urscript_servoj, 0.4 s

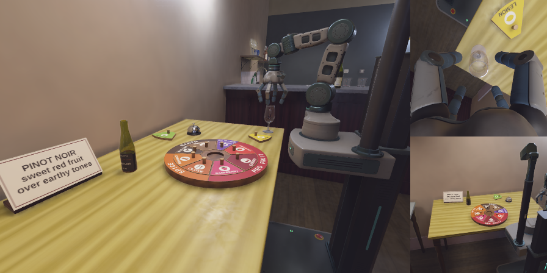R joints 95 -73 -16 124 1 72 -7, 273 -258 186, 0 -1 -100, 96 -26 0, 95, tips 0 -57 158, 57 0 158, 0 57 158, -57 0 158. Torso joints 578. Base. Camera 273 949 342, 30 -90 -31, -95 -31 0
servoj([1.6531, -1.2741, -0.2877, 2.1717, 0.0154, 1.2522, -0.1271])
rq_move(104)
set_thumb([0.000, -0.057, 0.158])
set_index([0.057, 0.000, 0.158])
set_middle([0.000, 0.057, 0.158])
set_ring([-0.057, 0.000, 0.158])
set_torso([0.578])
set_base([0.000, 0.000, 0.0000])

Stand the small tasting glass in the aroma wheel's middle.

servoj([1.6515, -1.2767, -0.2666, 2.2490, 0.0134, 1.1543, -0.1205])
rq_move(121)
set_thumb([0.000, -0.052, 0.158])
set_index([0.052, 0.000, 0.158])
set_middle([0.000, 0.052, 0.158])
set_ring([-0.052, 0.000, 0.158])
set_base([0.000, 0.000, -0.0001])
